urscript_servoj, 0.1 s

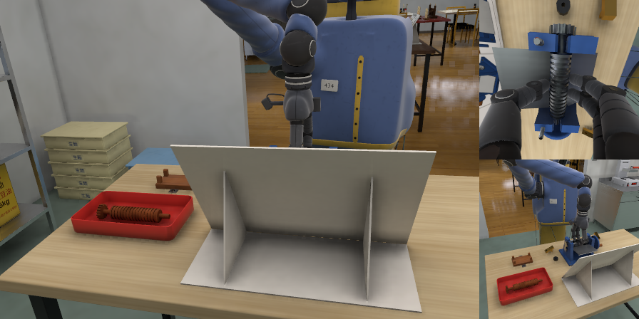R joints 128 15 -117 102 -67 32 -18, 730 23 117, 1 0 -100, -98 -20 -1, 33, tips 0 -28 176, 15 27 177, -15 28 178. Torso joints 447. Camera 1589 312 492, -82 -43 -38, -44 89 -7
servoj([2.2363, 0.2653, -2.0339, 1.7716, -1.1769, 0.5640, -0.3065])
rq_move(199)
set_thumb([0.000, -0.028, 0.176])
set_index([0.015, 0.027, 0.177])
set_middle([-0.015, 0.028, 0.178])
set_torso([0.447])

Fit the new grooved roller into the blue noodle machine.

servoj([2.2466, 0.2653, -2.0297, 1.7652, -1.1858, 0.5774, -0.3137])
rq_move(200)
set_index([0.015, 0.026, 0.177])
set_middle([-0.015, 0.028, 0.177])
